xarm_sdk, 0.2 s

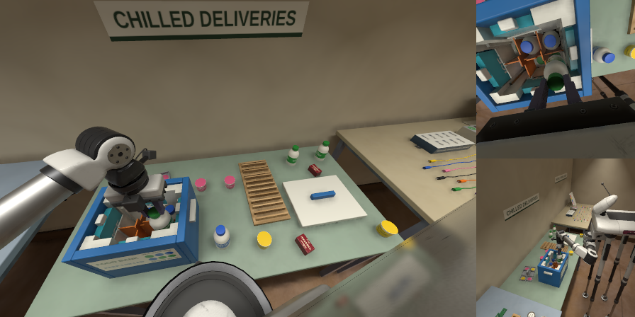R 532 99 255, -1 1 -100, -24 -97 0, 30. Base. Camera 246 -32 661, 66 -28 -70, -39 -92 0
arm.set_servo_cartesian([532.4, 99.1, 255.1, -179.8, 0.3, -13.6])
arm.set_gripper_position(235)
base.move(0.0, 0.0, 0.0)

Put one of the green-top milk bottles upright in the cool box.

arm.set_servo_cartesian([531.5, 98.6, 216.9, -179.2, 0.8, -13.6])
arm.set_gripper_position(169)
base.move(-0.2, 0.0, 0.0)
